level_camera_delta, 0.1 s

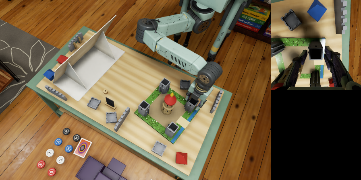R 279 874 412, 0 100 0, 76 0 -65, 53. Base. Camera 985, 0 88 48, 100 0 0

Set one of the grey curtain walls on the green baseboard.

R504468501500499500500 B500500500
